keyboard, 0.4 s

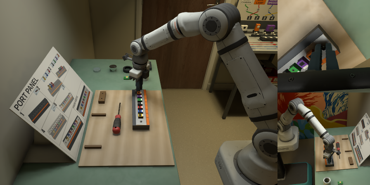R 20 613 849, 1 100 0, 55 0 84, 7. Base. Camera 674, 2 60 80, 100 -3 0

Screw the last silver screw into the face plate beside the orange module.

> e47 x7
